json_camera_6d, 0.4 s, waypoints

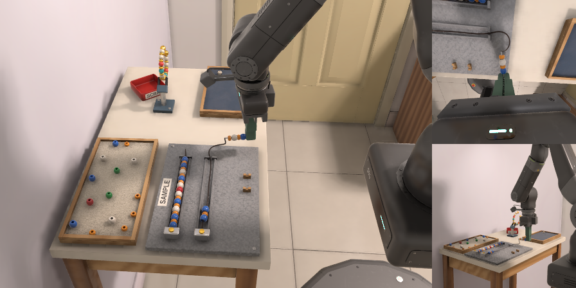R 75 -24 921, 4 74 67, -10 -67 74, 1. Base. Camera 637, 0 -75 -66
{"arm": {"position": [0.075, -0.024, 0.921], "rotation": [-0.995, 0.092, -0.049, -0.098, -0.666, 0.739], "gripper": 0.001}, "base": [0.000, 0.000, 0.000]}

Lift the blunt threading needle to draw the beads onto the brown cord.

{"arm": {"position": [0.058, -0.087, 0.873], "rotation": [-0.878, 0.475, -0.055, -0.401, -0.669, 0.626], "gripper": 0.000}, "base": [0.000, 0.000, 0.000]}
